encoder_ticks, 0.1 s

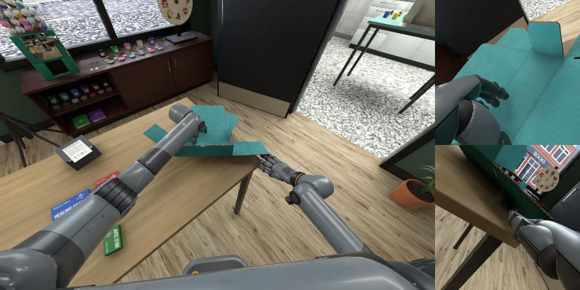R joints -24 36 -11 118 34 -34 -6, 450 -282 -14, 22 10 -97, 91 34 25, 27, tips 57 103 74, 33 140 100, 6 153 101, -22 144 97. L joints 44 13 -38 66 29 -64 14, 677 34 39, -11 6 -99, -89 45 13, 96, tips 17 13 122, 29 -106 123, 6 -107 124, -18 -107 121. Torso joints 691. Base. Head -6 50. Camera 126 -8 641, 63 -6 -77, -10 -100 0
1771,2457,1920,3396,2434,1662,1979,27,57,103,74,33,140,100,6,153,101,-22,144,97,2545,2190,1621,2794,2383,1322,2204,96,17,13,122,29,-106,123,6,-107,124,-18,-107,121,691,0,0,2048,1984,2622

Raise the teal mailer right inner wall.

1771,2457,1920,3397,2433,1662,1980,27,57,103,74,33,142,97,6,153,102,-22,144,97,2525,2198,1621,2821,2365,1338,2211,96,17,14,121,29,-106,123,6,-107,124,-18,-107,121,691,0,0,2048,1984,2622
